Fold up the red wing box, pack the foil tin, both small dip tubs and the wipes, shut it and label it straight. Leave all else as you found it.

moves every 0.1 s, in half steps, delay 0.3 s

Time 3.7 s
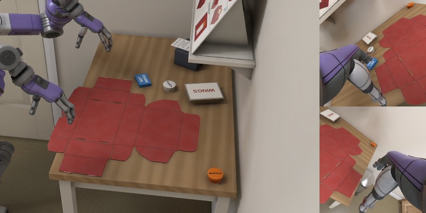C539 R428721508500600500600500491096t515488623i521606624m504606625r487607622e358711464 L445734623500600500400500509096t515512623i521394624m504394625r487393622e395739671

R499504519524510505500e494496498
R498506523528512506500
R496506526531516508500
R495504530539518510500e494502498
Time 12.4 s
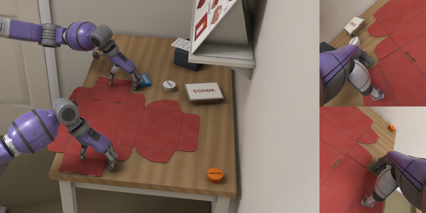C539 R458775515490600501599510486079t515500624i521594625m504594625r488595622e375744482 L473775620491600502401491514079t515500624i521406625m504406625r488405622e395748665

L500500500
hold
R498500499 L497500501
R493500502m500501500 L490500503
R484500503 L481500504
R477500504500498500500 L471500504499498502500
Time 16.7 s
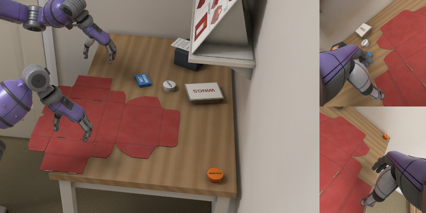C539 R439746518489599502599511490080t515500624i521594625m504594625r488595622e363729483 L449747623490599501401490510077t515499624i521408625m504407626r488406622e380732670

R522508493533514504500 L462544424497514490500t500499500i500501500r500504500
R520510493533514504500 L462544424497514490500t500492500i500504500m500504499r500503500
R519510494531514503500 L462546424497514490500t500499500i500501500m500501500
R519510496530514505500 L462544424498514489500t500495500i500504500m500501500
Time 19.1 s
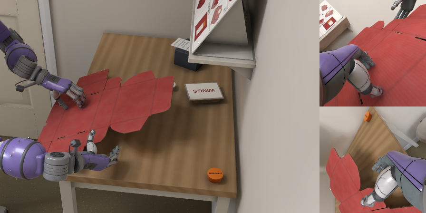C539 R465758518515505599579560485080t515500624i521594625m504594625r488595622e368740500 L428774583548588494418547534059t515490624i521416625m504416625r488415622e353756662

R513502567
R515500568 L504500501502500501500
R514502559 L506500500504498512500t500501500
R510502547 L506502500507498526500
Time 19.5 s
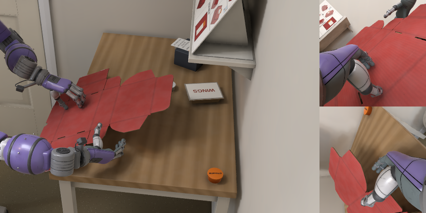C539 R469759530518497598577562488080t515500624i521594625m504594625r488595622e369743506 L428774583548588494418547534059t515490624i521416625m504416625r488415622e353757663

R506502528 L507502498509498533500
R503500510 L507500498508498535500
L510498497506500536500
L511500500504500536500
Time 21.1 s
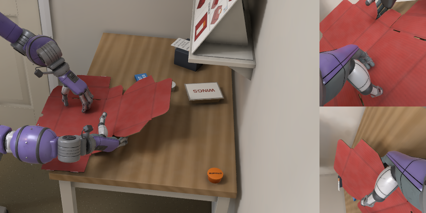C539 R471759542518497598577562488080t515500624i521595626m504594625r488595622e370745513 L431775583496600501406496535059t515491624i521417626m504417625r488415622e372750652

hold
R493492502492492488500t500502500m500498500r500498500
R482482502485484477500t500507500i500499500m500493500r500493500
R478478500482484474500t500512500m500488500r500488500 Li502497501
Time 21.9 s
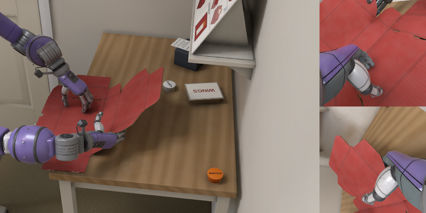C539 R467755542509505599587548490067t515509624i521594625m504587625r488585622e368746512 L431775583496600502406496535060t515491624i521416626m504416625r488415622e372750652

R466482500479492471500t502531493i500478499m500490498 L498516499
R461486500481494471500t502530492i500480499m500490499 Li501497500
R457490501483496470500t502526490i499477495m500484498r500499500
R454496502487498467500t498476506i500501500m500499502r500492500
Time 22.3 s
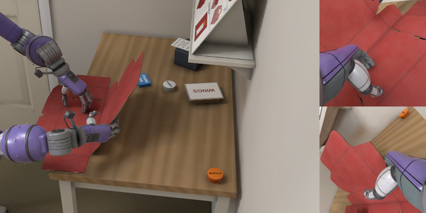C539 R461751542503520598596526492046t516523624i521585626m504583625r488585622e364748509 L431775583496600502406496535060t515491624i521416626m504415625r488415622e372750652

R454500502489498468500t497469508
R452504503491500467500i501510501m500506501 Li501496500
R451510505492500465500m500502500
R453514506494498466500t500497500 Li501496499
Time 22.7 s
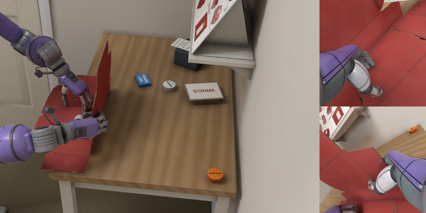C539 R451749542507531595600502492024t516534622i521573625m504573625r488580622e354754508 L431775583496600502406495535060t515491624i521416626m504415625r488415622e372750652

R456518505496498466500i500499500
R461520502497500469500i500498500m501498499 Lm499498501
R467520503497500473500
R494508500500500494500i500498500
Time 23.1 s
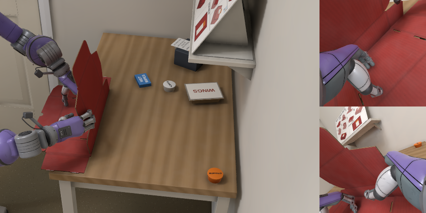C539 R441751543516533593597475493047t515517624i521579625m504579626r488579622e341761511 L431775583496600502406495535061t515491624i521415625m504415625r488415622e372750652

R522496498504500519500m500498500r500498500 Li500499501m500498502
R539490498503498531500 Li500500501
R544488497503498533500m499498500r500498499
R544490495504500534500 Li499500500
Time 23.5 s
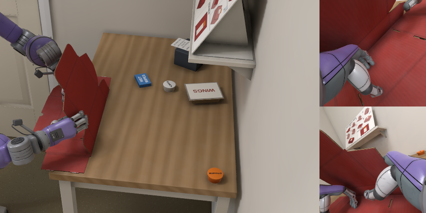C539 R437754543520532593593464493046t515517624i521577625m505578625r488578622e334764515 L431775583496600502407495535062t515491624i522413625m503415625r488415622e373750652

R544494495506502534500r500499500 Li499501500m501497502
R546500496509502533500r500500501
R545504494508500531500r500501500
R548508486504500529500r500501500
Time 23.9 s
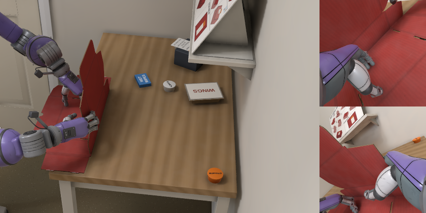C539 R446751542511533594599489493045t515517624i521577625m504577625r488576621e344759509 L431775583496600502407495535061t515491624i522414625m503416625r488415622e373750652

R550510474497500525500i499500500 Li500501500
R545508461484496513500m500501500 Li500502500m501497501
R532508454471494502500
R525508450467494496500i500499500
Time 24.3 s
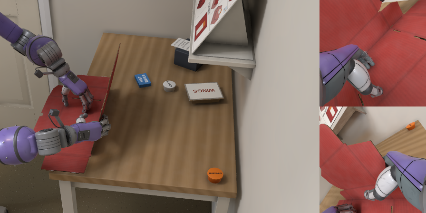C539 R456752540503530595599512493045t515517624i521577625m504576625r488577621e356753507 L431775583496600502406495535061t515491624i521414625m504416625r488415622e373750652

R524508449467494496500
R525508450465492495500 Li499502500
R525510452468494494500
R523508455470494495500 Li499503500m500496501
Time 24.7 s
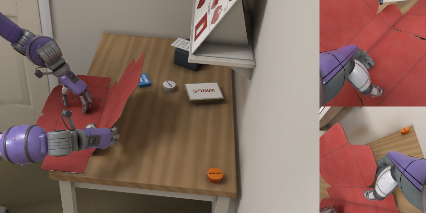C539 R462755530498549587599513495045t515517624i521577625m504577625r488577622e366743502 L431775583496600502406495535061t515491624i521415625m504416625r488415622e373750652

R518506464475494497500
R510504480485498499500
R505504493
hold
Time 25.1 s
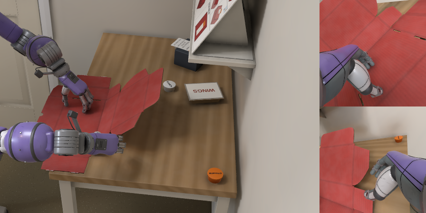C539 R467757519496567574600508498045t515517624i521577625m504577625r488577622e372734498 L431775583496600502406495535061t515491624i521415625m504416625r488415622e373750652

R502500501
Li500503501
Lm501496502
R502502501
Li501504500
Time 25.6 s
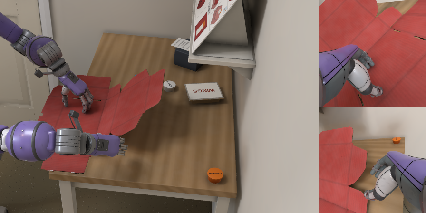C539 R468757518496570571600508497045t515517624i521577625m504577625r488577622e374731498 L431775583496600502406495535061t515491624i520415626m504416625r488415622e373750652

R502502501
hold
Lm500496501
hold
L497506501i500501499
L497490501502502505500
L504480501501512503500i500499500m499498501
L510482502500524500500i500498500m499502499
L514490503498532499500m500503499
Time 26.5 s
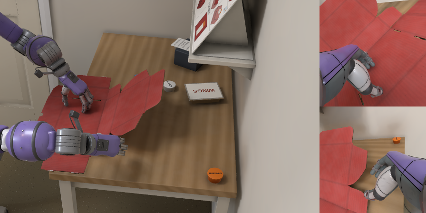C539 R468758518496570571600508497045t515517624i521577625m504577625r488577622e374731498 L430775583495600502406495535060t515491624i521418626m504414626r488415622e373750652

L516496504498534499500
L518500504498536499500i500499500
L516500504498536499500
R497502501492498499500 L514500503498536499500
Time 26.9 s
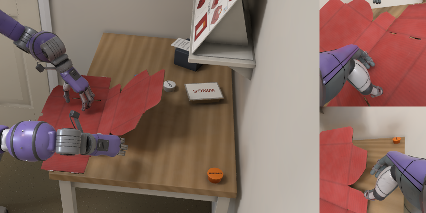C539 R468758518496570571600508497045t515517624i521577625m504577625r488577622e374731498 L432772584495600503413494550061t515491624i521417625m504414626r488415622e375747654

R492504503478494496500 L514500503498536499500
R489504507470492495500 L514502503498534499500
R486504508467492496500 L516502504498534499500
R487504506465492495500 L516502504498536499500
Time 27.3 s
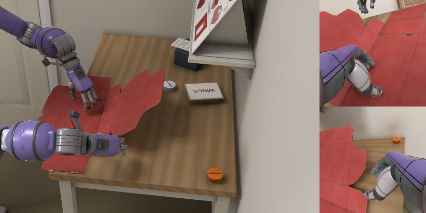C539 R468758518496572569600508498045t515517624i521577625m504577625r488577622e374732498 L436771584496600503430495571061t515491624i521416625m504415626r488415622e378743657

R487506506465492495500 L516500504499536497500
R486506508467492496500 L514500503499534497500
R486506508467492496500 L514500503498536499500
R487506506468492494500 L514502503500536500500
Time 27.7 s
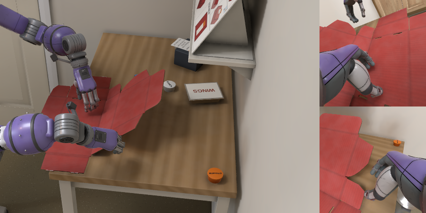C539 R466759518496587549600503502045t515517624i521577625m504577625r488577622e371733496 L439772585498600503452497588061t515491624i521416625m504415626r488415622e381740658

R487506506468492494500 L516500502500536500500
R488510508467494496500 L515502501498534499500
R488516510467494496500 L516504504498534499500
R489528511474494496500 L511512504500528500500
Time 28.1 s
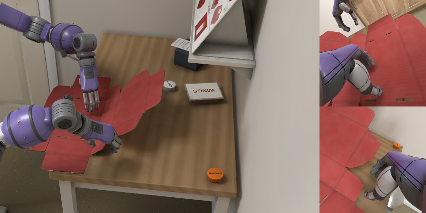C539 R463761519497597525600501508045t515517624i521577625m504577625r488577622e369734494 L442772586499600502477498597061t515491624i521416625m504415626r488415622e385736656

R491542512485496499500 L507522503501516498500
R487538512494496498500 L502528501501506498500
R472520511500492496500 L500528500
R459502508503488493500e458510469 L499526502
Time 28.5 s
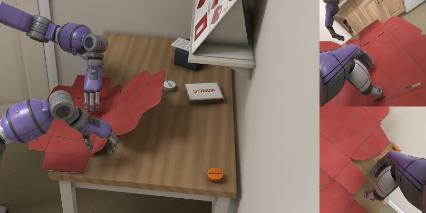C539 R460765520500600502599499512045t515517624i521577625m504577625r488577622e367736494 L445773587500600501502499600061t515491624i521416625m504415626r488415622e389733651

R453494506504484489500 L499526504i499499501
R452494509503478486500 Lt500499500m499499501
R450494513503474486500i501497500 Lm499498501
R455492522505470487500
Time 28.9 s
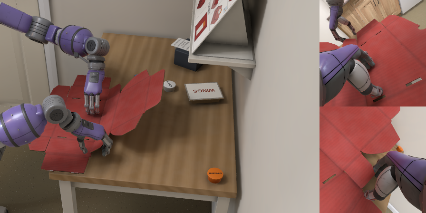C539 R454769522504600500598496518046t515517624i520578625m504577625r488577622e361739491 L446776586501600500505500600060t515492624i522417625m505417625r488415622e389734650

R465494532506468489500 Lt500498500i499497500
R481494540505470491500i501498500 Lm499497500
R496494545505472491500
R511494545505478491500 Lm499497501
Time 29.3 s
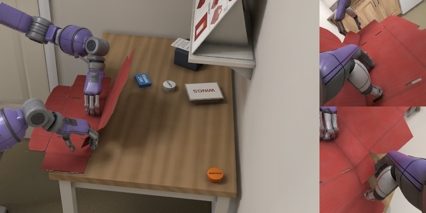C539 R444767525515599505592484536045t515517624i521577625m504577625r488577622e349741483 L446776586501600499505501600060t515492624i521417625m504417625r488415622e389734650

R524496543507484492500
R531500542505486493500 Li499497501
R532504540504488495500i500501500 Lt501498501m500497501
R530512535503492497500
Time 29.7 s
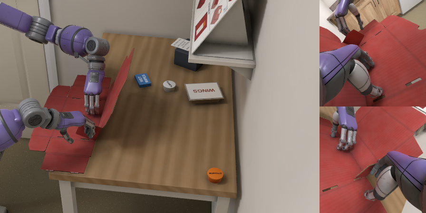C539 R442765534520597512582476552044t515517624i521575625m504577625r488577622e348741483 L446776586501600500505500600060t515491624i521416625m504416625r488415622e389734650

R532520529i500502500
R531526527 Lt501498500i499496500
R527526525i500503500
R521520519
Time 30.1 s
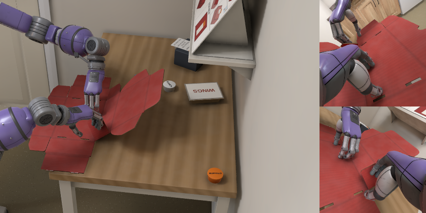C539 R448766543523596517576471558044t515517624i521575625m504577625r488577622e354742489 L446775586501600500505500600060t515491625i521416626m504416625r488415622e389734650

Ri500501500
hold
Ri500499500
Rm501501501
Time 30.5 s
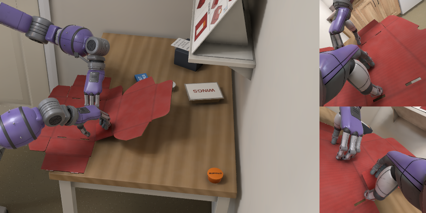C539 R453771549523596518576471558045t515517624i521577625m504576625r488577622e359744495 L446775586501600500505500600060t515491625i521416626m504415625r488415622e389734650

Li499496500m501498501
hold
R505504498500500500500m500501501
hold
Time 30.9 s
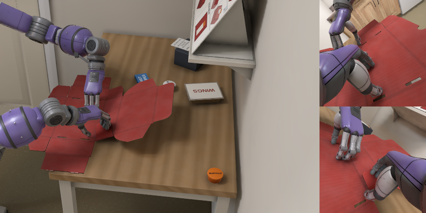C539 R453771549523596518576471558045t515517624i521577625m504576625r488577622e359744495 L446775586501600500505500600060t515491625i521416626m504415625r488415622e389734650

Lm500499501
Rm499501500 Li499496500
hold
R501500498
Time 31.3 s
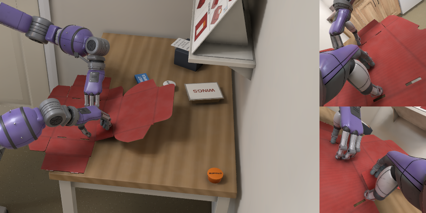C539 R454771548523596517576471558045t515517624i521577625m505577626r488577622e359744495 L446775586501600500505500600060t515491625i521416626m504415625r488415622e389734650

R483492487
R465484474m500501499
R452480469
R444476468503500499500m500499500
R428482475507498492500 Lt500498499
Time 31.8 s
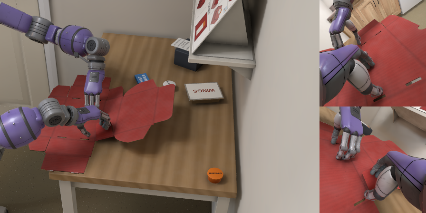C539 R452770547524596517576471558045t515517624i521577625m504577626r488577622e357744494 L446775586501600500505500600060t515491625i521416625m504415625r488415622e389734650

R412486479512498485500
R401492486516498480500
R399494490519498477500
R397494491519498477500
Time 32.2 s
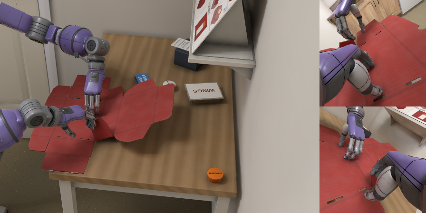C539 R439765541526594520575467558045t515517624i521577625m504577625r488577622e345743484 L446775586501600500505500600060t515491624i521416625m504415625r488415622e389734650

R397494491519496477500 Lt500499501
R400496492519496479500
R412498490518500481500
R418510497516500480500e492386452
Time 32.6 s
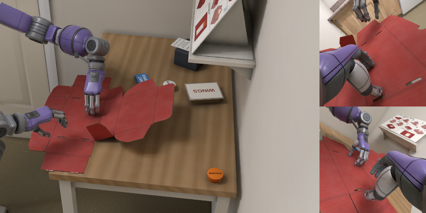C539 R417762539541586532567448553045t515517624i521577625m504577626r488577622e318738473 L446776586501600499505501600060t515491624i521416625m504415625r488415622e389734650

R419528504517498479500e500438478 Li499496499
R436548516516496480500
R463568524512498485500 Lm499499501
R482580532510498491500 Li501502501m499498501
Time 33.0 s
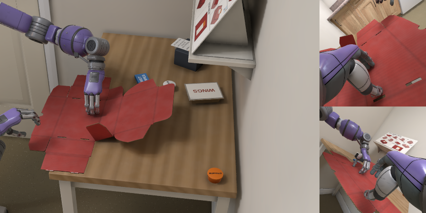C539 R397762538553573543557432546045t515517624i521577625m504577626r488577622e307714461 L446775586501600499505500600060t515490624i521416625m504416625r488415622e389734650

R487584534509498493500 Li501503501
R487582534508498490500 Li501504500
R488580532506500489500 Li501504500
R494578532507500492500 Lt499498500i501505500
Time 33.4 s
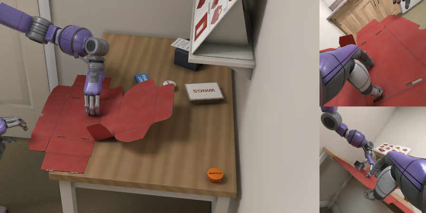C539 R386774543561561551547421539045t515517624i521577625m504577626r488577622e304723465 L446776586502600500505500600062t515491624i520412625m504416625r488415622e389734650

R503574533507498492500 Li501505501
R524554528504498495500 Lm499497502
R551526519 Lt499497501i501506501
R558498511
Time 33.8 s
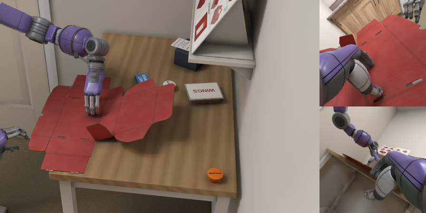C539 R384792550565553555540415534045t515517624i521577625m504577626r488577622e304740476 L446776586501600500505500600062t515492624i521413625m504416625r488415622e389734650

R550478508 Li501504500
R530456505496500505500 Lt500495500i500503500m500501500
R512436502495500507500 Lt500487499i500506500m500503500
R511428498495502509500m500501500 Lt501479497i499511499m500505499
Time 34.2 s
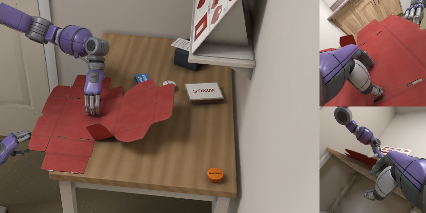C539 R392798555566550556537413533045t515517624i521577625m504577626r488577622e310748483 L446775586501600500505500600061t515491625i521414626m504416625r488415622e389734650

R519424496489502511500r500503500 Lt501477497m500506499
R531426497485500516500r500504500 Lt501483498i500512500m500502500
R540436496482500519500r500505500 Lt501496500i500509500m500499500
R547446494479498522500r499505500 Lt500508501i501505500m500497500
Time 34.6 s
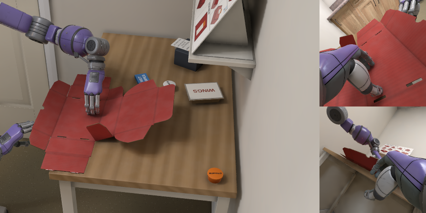C539 R396786556563555554542416535045t515517624i521577625m504576626r488574622e309743478 L446775586501600500505500600057t515488625i521414625m504419625r488415622e389733650

R549460495478498524500r499506500 Lt499511501i501503500m500496500
R547476494479498526500e540514507 Lt499513502i501502501
R544486495479498526500r499506500e553514507 Lt499513502i501501501
R544494495477496526500r498506501 Lm500498501
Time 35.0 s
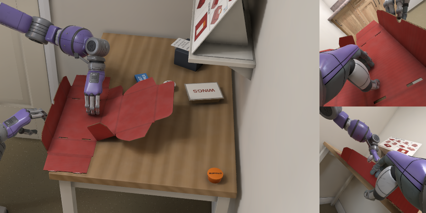C539 R403773555554570546553429546045t515517624i521577625m504577626r488574621e310739475 L446776585501600499505501600039t516473623i520417625m504420625r488415622e389734650

R544500495476496525500r498507501 Lt500511501i501500500
R543504495476494525500 Lt500511501
R540508496478494524500
R529508496485496518500r499506501
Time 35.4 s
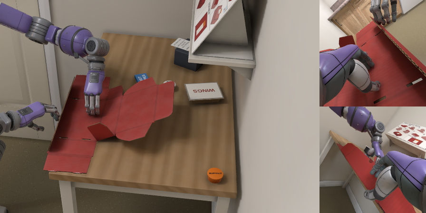C539 R411769553538586535563448557045t515517624i521577625m504577626r488576621e321741475 L446776585501600499504501600046t515478623i520417625m504417625r488415622e389734650

R516508497
hold
Rr498506502 Lt499508500
Rt500499500i500501500m500501500r498507502
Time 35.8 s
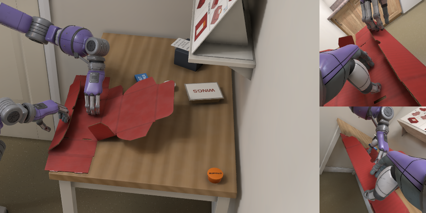C539 R418769552524595522567468567045t515517624i521577625m504577626r488577621e335740477 L446776586502600500504500600050t516482624i520416625m504417625r488415622e389734650

R493510495507504494500t500493500i500507500m500507500r498514501 Lt500508501
R474510490516510485500t500488500i500512500m500512500r498522500 Lt500506501
R463512486520512480500t500484500i500515500m500515500r498525498
R459516484522514476500r499520497
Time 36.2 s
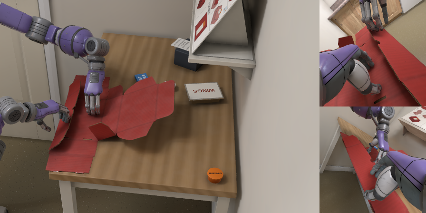C539 R418769552524595522567467567047t515516624i521577625m504578626r488577622e336740477 L446776586502600500504500600052t515484623i520416625m504417625r488415622e389734650

R458522482522514476500
R455530479519516477500
R455536472517520479500
R454540468514524480500r500499501
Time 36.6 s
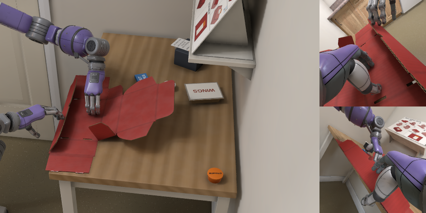C539 R409770549541585533565447554078t515500624i521593625m504593626r486605620e318740474 L446776586502600500504500600052t515484624i520416625m504417625r488415622e389734650

R461542462508522484500r500496501
R470542455506518489500r500491502
R484536451504512495500r501489502
R498532448r501492501
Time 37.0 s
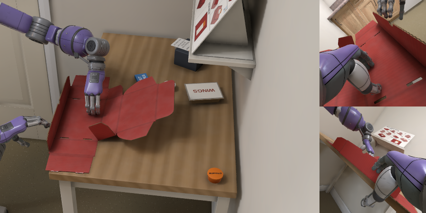C539 R400777543560572535562431537080t515499624i521594625m504594626r486607620e297741480 L446776586502600500504500600052t515484624i520416625m504417625r488415622e389734650

R520522454499500502500
R542508467499496504500r500498500
R557498479495494507500
R563490487494494511500
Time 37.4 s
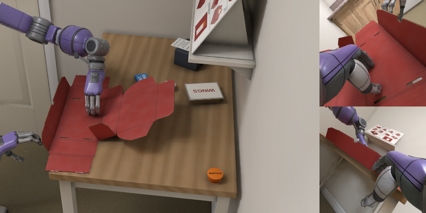C539 R398784532565569532562428531080t515499624i521594625m504594626r487596622e291739480 L446776586502600500504500600052t515484624i520416625m504417625r488415622e389734650

R561482497491492518500
R557476502486492525500
R549474516483492528500
R537474531483492528500
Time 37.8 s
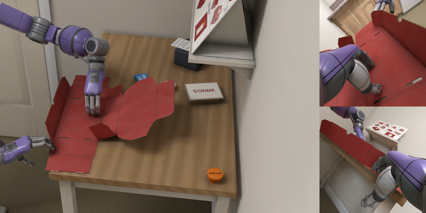C539 R410783528559574533565433536080t515499624i521594625m504594626r487595622e304736473 L446776586502600500504500600052t515484624i520416625m504417625r488415622e389734650

R524480545484490526500i500502500
R512486558484490524500i500503500
R499494559486490520500
R487500557487490518500
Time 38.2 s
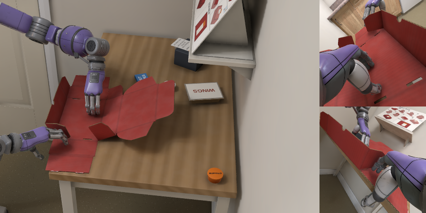C539 R418778532540588526574452548080t515499624i521592626m504594626r487595622e320731468 L446776586502600500504500600052t515484624i520417625m504417625r488415622e389734650

R479504545487492517500
R477504534491494514500i500502499
R491494512498498506500
R514482492504502495500
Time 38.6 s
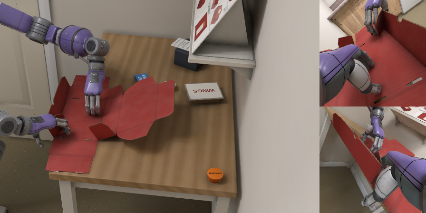C539 R416777544525595518576469558081t515499624i521594626m504594626r487595622e330734471 L446776586502600500504500600052t515484624i520416625m504417625r488415622e389734650

R530466477508502490500i501499500
R535452470508498490500
R529442475501490498500
R516438487490480509500i500499501
